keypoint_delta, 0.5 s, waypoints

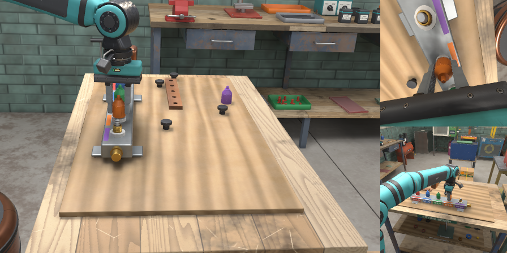R -158 434 1104, 0 100 0, -100 0 2, 31. Camera 525, 2 40 92, 100 -5 0

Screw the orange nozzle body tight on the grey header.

R500500500464501459535501542
